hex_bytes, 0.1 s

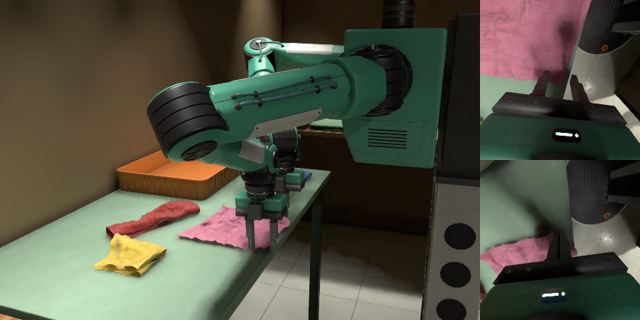R 114 469 1198, 3 100 -1, 93 -3 -37, 2. L 49 473 1013, 4 100 -2, 93 -4 -37, 44. Base. Camera 489, 0 26 97, 100 1 0

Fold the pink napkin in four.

800800800800800800F7E8007FD8208008008009A7800800800
